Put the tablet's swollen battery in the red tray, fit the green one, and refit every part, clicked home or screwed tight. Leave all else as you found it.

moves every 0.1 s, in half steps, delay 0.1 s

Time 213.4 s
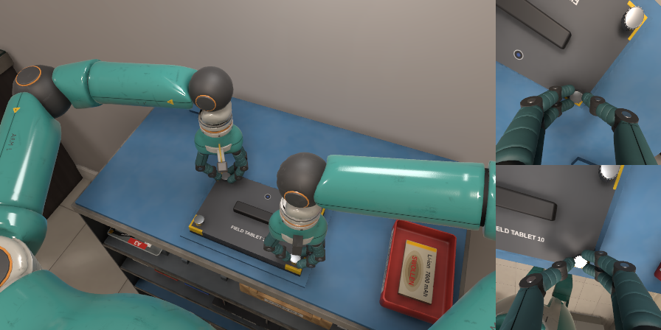C552 R515663325500600500599500489010t500486646i512513647m488514647e577584291 L482664370500600500400500491010t500514645i512486647m488486646e407611379

R499500498500414500500t500496500i500504500m500504500e505510503 L499500498500414500500t500504500i500496500m500496500
R501500497500394500500t500494500i500505500m500506500 L501500497499396498500t500505500i500494500m500495500
R501500497500388500500m500504500 L501500497499388498500
R502500499498386501500e509516501 L501502497500386500500i500498500
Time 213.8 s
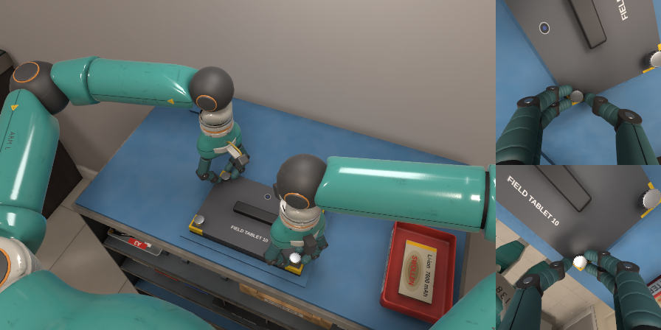C552 R515663324500600500588500548019t500482646i512518647m488518647e579587291 L482664370500600500423500436019t500518645i512482647m488482646e407609378

R502500499498384501500 L504500499500384500500m500499500
R502500499501386502500 L504500499499384498500t500501500e499486496
R504500499501386502500e508514498 L504500501499386498500
R504500501500384500500 L504498501500386500500
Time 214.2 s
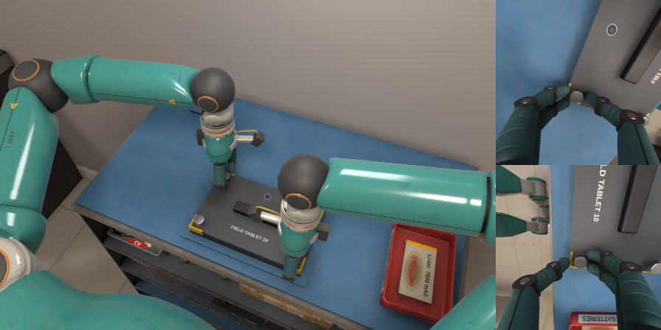C552 R515664324500600500520500598024t500479646i512520647m488520647e581591291 L482665370500600500500500400023t500520645i512480647m488480646e407607378

R503500501500386500500 L503498501500386500500
R503500501500386500500e505516503 L503500501499384498500
R503500503500384500500 L501500502499384498500
R503500503500384500500e503510501 L501500502500386500500
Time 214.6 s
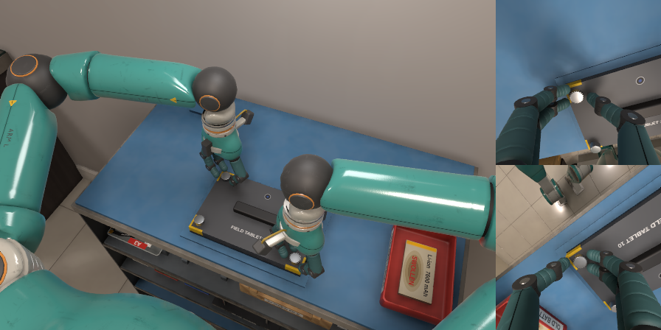C552 R516664324500600500437500578024t500479646i512520647m488520647e582595292 L483664370500600500577500436024t500521645i512480647m488480646e408604378

R501500502500386500500 L501500504500386500500e499482496
R501500502500386500500 L501500502500386500500
R499500503500384500500 L499500503499384498500
R499500504500384500500 L499502503499384498500
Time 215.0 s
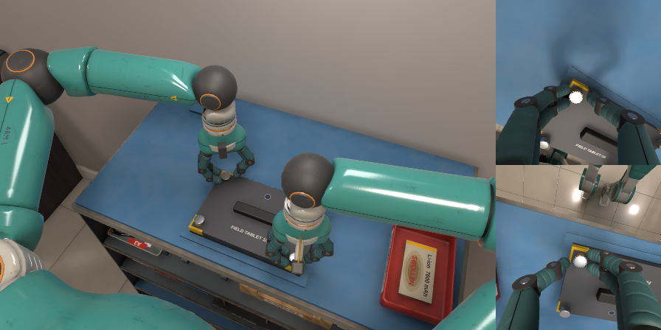C552 R516663324500600500400500502024t500479646i512520647m488520647e583597292 L483664370500600500598500518024t500521645i512480647m488480646e408601377

R499500504500386500500e501514504 L499498503500384500500e497484497
R499500503500386500500 L498500501500386500500
R496500501500386500500 L498500501500386500500
R496500501500384500500e500512506 L496500501499386498500
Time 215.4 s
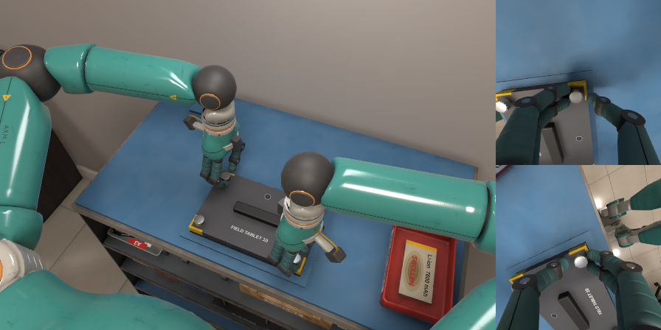C552 R516664325500600500435500424024t500479646i512520647m488520647e583601293 L483664371500600500549500587024t500521645i512480647m488480646e408599376

R498500501500384500500 L496500501499384498500
R498500501500386500500t500505500i500495500m500495500 L497500499500384500500t500497500i500504500m500504500e500480494
R497500499500386500500i500494500m500494500e501512504 L497500499500386500500t500496500i500505500m500505500
R497500499500388500500t500505500i500494500m500494500 L497498499499388498500i500505500
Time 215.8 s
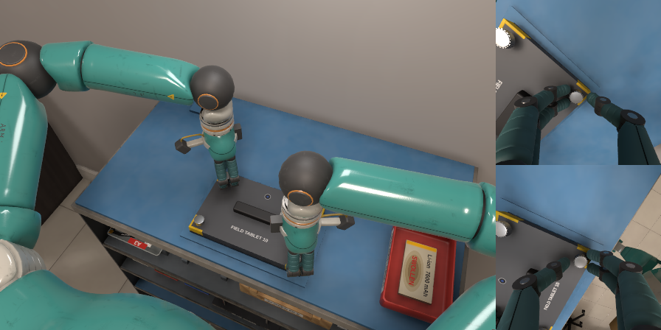C552 R515664325500600500516500401023t500479646i512520647m488520647e583605295 L482665371500600500465500594023t500521645i512481647m488480646e407596375

R497500499500404500500t500505500i500494500m500494500 L497500499499404498500t500496500i500505500m500505500
R499500498500426500500t500505500i500494500m500499500 L499500498500426500500t500496500i500505500m500505500
R500500500500460500500t500505500i500499499m500500499e500500500 L500500500500460500500t500496500i500500499m500501500
R500502500500492500500t500507497i500493497m500493497 L501500502500492500500t500496501i500499500m500500499
